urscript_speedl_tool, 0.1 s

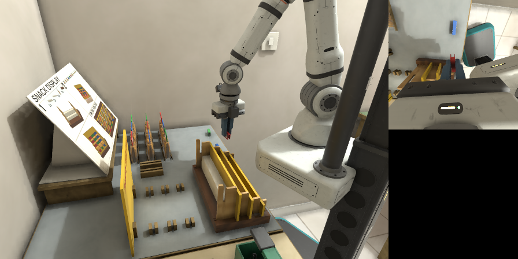R 121 412 795, 0 100 1, 92 0 40, 10. Base. Camera 537, 0 45 89, 100 0 0

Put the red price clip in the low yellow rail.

speedl(in_tool([-0.219, -0.045, 0.007, -0.04, 0.00, 0.16]), a=5)
rq_move(254)
set_base([0.000, 0.000, 0.00])
